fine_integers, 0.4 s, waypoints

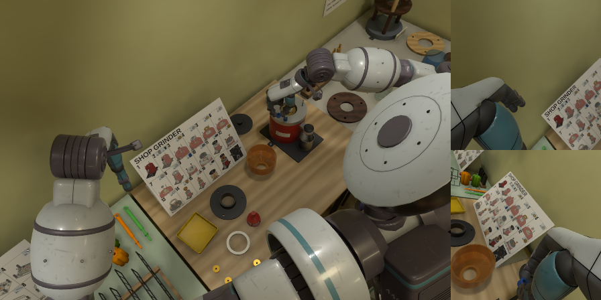R 617 -90 248, -1 0 -100, 59 81 0, 0, tips 22 44 153, 25 73 156, 9 55 79. L 517 479 509, 0 0 -100, -100 0 0, 119, tips 21 14 152, 30 -130 154, 6 -130 154. Base. Camera -4 361 1208, 51 -18 -85, -45 -89 -9
61695,-9028,24809,-9638,-29784,-25,0,2197,4382,15274,2467,7328,15564,891,5505,7941,51714,47942,50925,22211,-22203,10,11900,2136,1351,15194,2992,-12959,15360,575,-13010,15448,0,0,0

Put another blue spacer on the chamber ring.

69381,-13609,24249,-13941,-28132,0,0,2340,5827,14779,2687,5729,15042,891,5506,7929,51726,47963,50919,22208,-22199,6,11900,2136,1350,15194,2992,-12958,15360,575,-13009,15449,-9,-9,-2
